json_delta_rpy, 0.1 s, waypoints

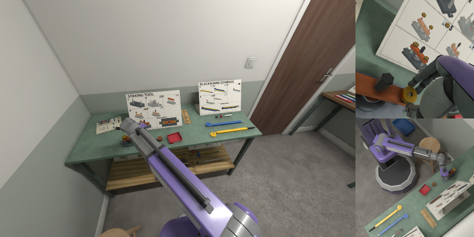R 676 320 874, 0 -1 -100, 95 -30 1, 23, tips 10 27 121, 23 67 123, 5 63 122, -8 28 65, -17 31 57. Base. Head -10 41. Camera 39 157 1544, 74 -13 -66, -17 -98 0

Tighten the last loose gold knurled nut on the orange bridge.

{"arm": {"position": {"x": 0.0, "y": 0.0, "z": 10.0}, "rotation": {"roll": 0.0, "pitch": 0.1, "yaw": -0.1}, "grip": 0.30, "thumb": {"thumb_x": 1.1, "thumb_y": -3.2, "thumb_z": -1.2}, "index": {"index_x": -0.3, "index_y": 5.3, "index_z": 0.0}, "middle": {"middle_x": 0.0, "middle_y": 4.4, "middle_z": -0.2}, "ring": {"ring_x": -0.6, "ring_y": 0.0, "ring_z": -0.5}, "little": {"little_x": 0.6, "little_y": 0.1, "little_z": 0.6}}, "base": {"forward": -0.2, "left": -0.2, "turn_left": 0.0}, "head": {"pan": 0.3, "tilt": -0.2}}
